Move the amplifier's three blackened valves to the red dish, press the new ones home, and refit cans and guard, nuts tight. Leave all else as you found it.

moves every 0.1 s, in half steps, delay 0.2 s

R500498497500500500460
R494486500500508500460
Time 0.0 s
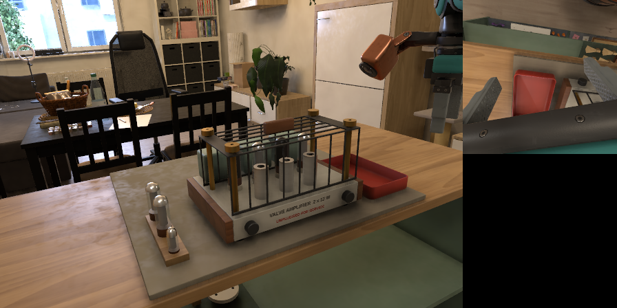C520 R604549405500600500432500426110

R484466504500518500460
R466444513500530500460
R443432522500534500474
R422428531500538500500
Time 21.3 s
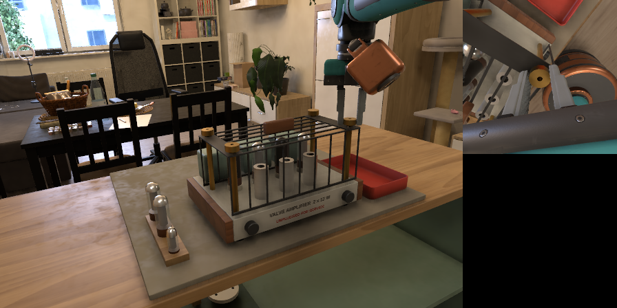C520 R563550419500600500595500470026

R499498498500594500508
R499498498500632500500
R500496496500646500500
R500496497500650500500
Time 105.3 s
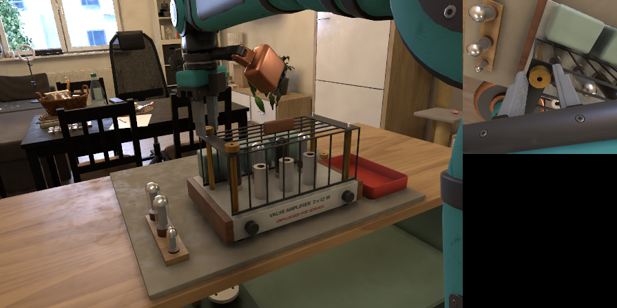C520 R488550417500600500552500586034

R500496496500378500500
R501494497500364500500
R499494496500360500500
R500494498502360500500
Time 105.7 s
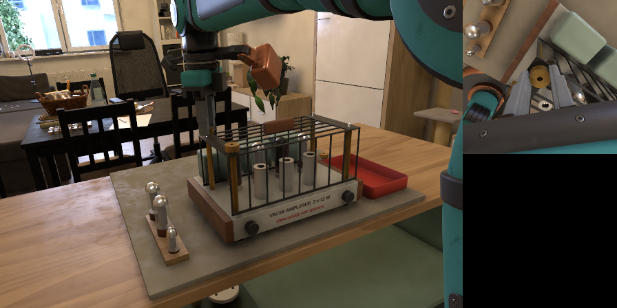C520 R488550417500600500510500599025

R500494498502360500500
R499494497502360501500
R499494497502360501500
R500494497501360501500
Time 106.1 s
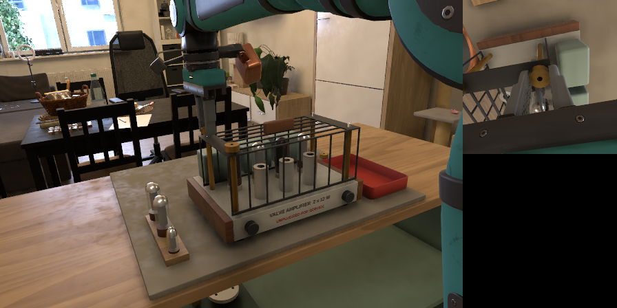C520 R488550417500600500437501578024

R501494497501360502500
R500494496501360502500
R499494496500360502500
R500494496500360500500
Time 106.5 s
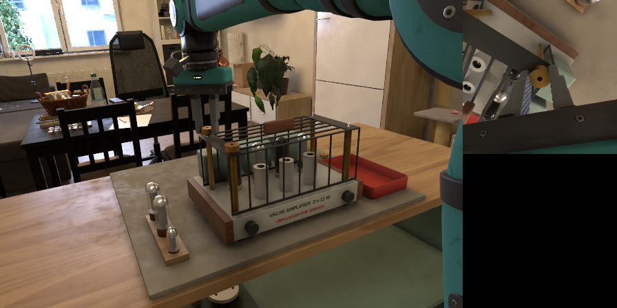C520 R488550417501600500401501512024

R501494496500360502500
R500494496499360502500
R499494497499360502500
R500494497499358501500
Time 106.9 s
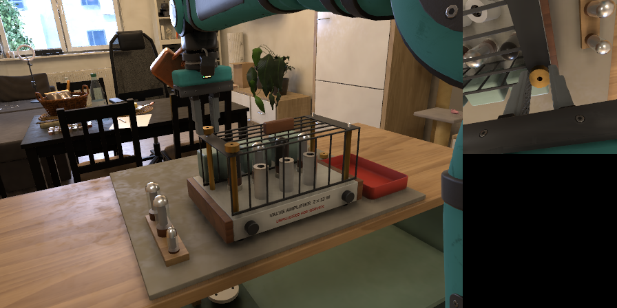C520 R488550417500600500421501439024

R500494497498358501500
R500494496498360501500
R499494496500360500500
R500494496498360500500
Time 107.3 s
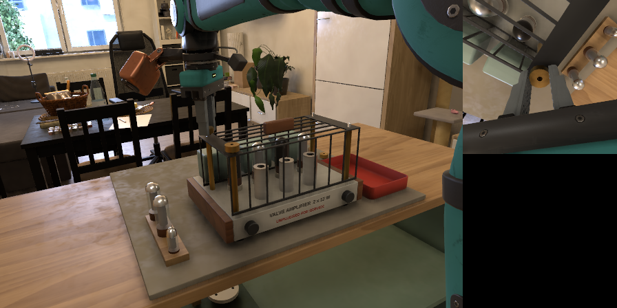C520 R488550417500600501487501401024

R501494496498360500500
R500494496498360499500
R499494497498360499500
R500494497499360499500
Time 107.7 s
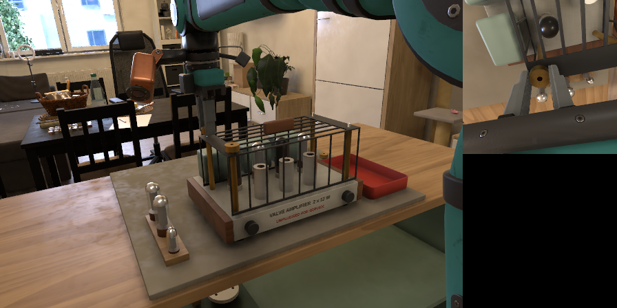C520 R488550417499600500560501420024

R500496497500360500500
R501498497500366500500
R500494498502402500500
R500490498
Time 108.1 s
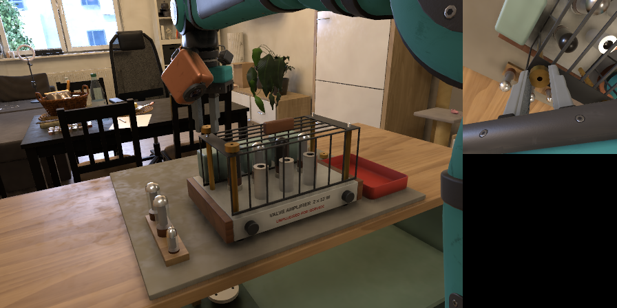C520 R488549417499600499599501485024

hold
hold
R501496496500498500500
hold
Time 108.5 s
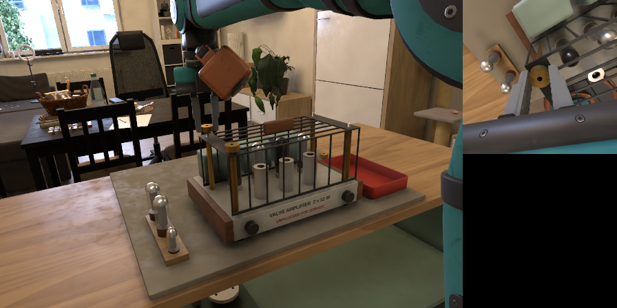C520 R488548417500600500598500518024

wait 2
R498478500500512500500
R491464502500524500500
R465468514500536500500
R433490529500542500500
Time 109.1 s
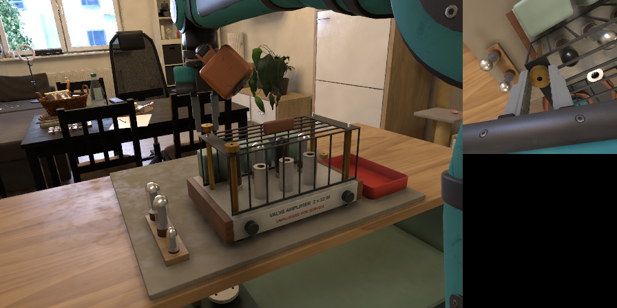C520 R488547417500600500599500515024

R408528543500546500500
R395560548500548500500
R392582548500548500500
R393590548500548502500
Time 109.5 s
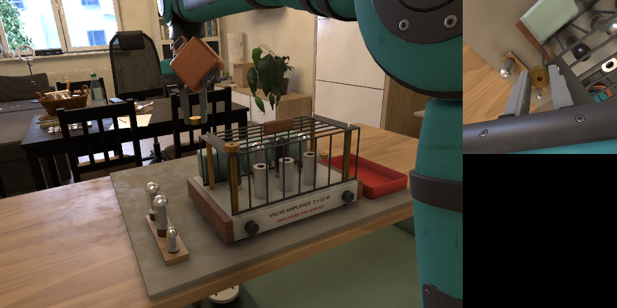C520 R478547422500600500600499492024

R393594547500548502500
R392596547500548502500
R394596549503548501500
R392598547503548501500
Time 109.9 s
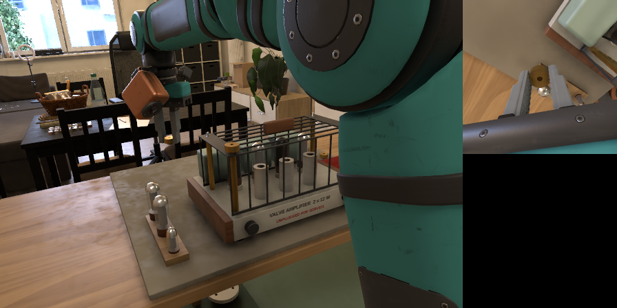C520 R461561430501600499594499466024

R394598548501548502500
R398600547501548502500
R414596540501548502500
R433592528501548502500
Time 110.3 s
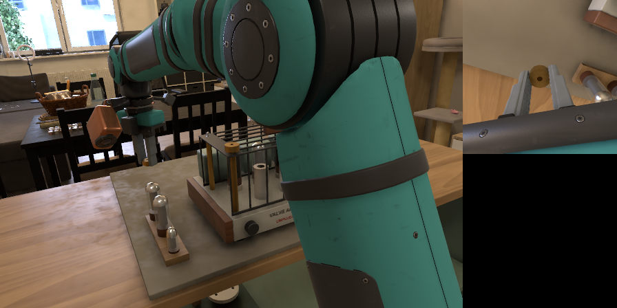C520 R444577438501600500582499442024

R458576516501544502500
R480560506501540501500
R493544502502528501500
R498530499
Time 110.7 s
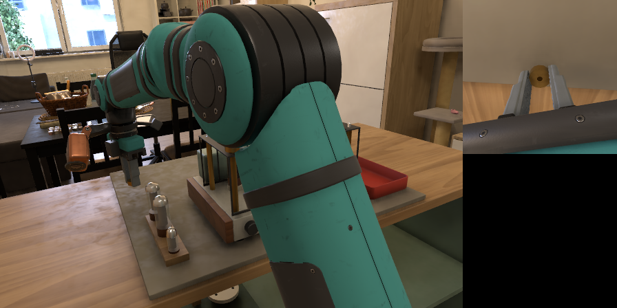C520 R434592443500600500564499423024

hold
R501506498
hold
hold
